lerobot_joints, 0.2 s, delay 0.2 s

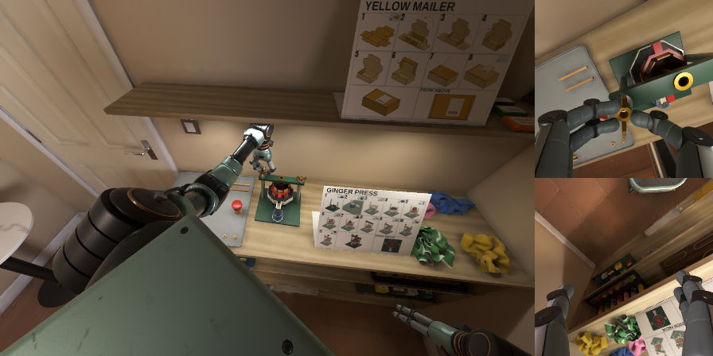R joints -8 10 120 9 -96 -85, 420 -269 1036, 25 0 -97, 0 100 0, 126, tips 0 -75 146, 12 74 147, -12 74 147. L joints 31 30 71 26 -105 89, 545 464 1089, 0 0 -100, 14 -99 0, 11, tips 0 16 129, 12 -12 131, -12 -12 131. Torso joints 945. Base. Head 41 48. Camera 113 53 1705, 50 44 -74, 66 -75 0
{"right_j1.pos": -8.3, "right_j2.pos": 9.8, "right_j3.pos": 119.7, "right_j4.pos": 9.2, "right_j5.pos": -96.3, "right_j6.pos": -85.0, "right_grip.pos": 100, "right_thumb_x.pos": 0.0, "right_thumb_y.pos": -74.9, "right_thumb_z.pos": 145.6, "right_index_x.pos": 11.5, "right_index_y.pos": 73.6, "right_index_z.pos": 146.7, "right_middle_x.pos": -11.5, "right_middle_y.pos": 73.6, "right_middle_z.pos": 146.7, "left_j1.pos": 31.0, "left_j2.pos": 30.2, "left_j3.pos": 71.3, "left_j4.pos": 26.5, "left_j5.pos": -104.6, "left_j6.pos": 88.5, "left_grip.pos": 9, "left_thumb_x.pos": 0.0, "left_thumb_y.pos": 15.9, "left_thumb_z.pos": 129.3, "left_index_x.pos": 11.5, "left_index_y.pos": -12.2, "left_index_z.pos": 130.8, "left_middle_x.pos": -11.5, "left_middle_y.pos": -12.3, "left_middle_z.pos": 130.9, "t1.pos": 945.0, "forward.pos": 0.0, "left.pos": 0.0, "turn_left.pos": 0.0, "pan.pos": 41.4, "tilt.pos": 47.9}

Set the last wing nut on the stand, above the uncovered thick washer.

{"right_j1.pos": -8.2, "right_j2.pos": 9.8, "right_j3.pos": 119.7, "right_j4.pos": 9.2, "right_j5.pos": -96.3, "right_j6.pos": -85.0, "right_grip.pos": 100, "right_thumb_x.pos": 0.0, "right_thumb_y.pos": -74.9, "right_thumb_z.pos": 145.6, "right_index_x.pos": 11.5, "right_index_y.pos": 73.6, "right_index_z.pos": 146.8, "right_middle_x.pos": -11.5, "right_middle_y.pos": 73.6, "right_middle_z.pos": 146.8, "left_j1.pos": 30.9, "left_j2.pos": 30.3, "left_j3.pos": 71.1, "left_j4.pos": 26.5, "left_j5.pos": -104.4, "left_j6.pos": 88.4, "left_grip.pos": 0, "left_thumb_x.pos": 0.0, "left_thumb_y.pos": 11.7, "left_thumb_z.pos": 127.5, "left_index_x.pos": 11.5, "left_index_y.pos": -9.1, "left_index_z.pos": 128.9, "left_middle_x.pos": -11.5, "left_middle_y.pos": -9.2, "left_middle_z.pos": 128.9, "t1.pos": 945.0, "forward.pos": 0.0, "left.pos": 0.0, "turn_left.pos": 0.0, "pan.pos": 41.3, "tilt.pos": 47.9}
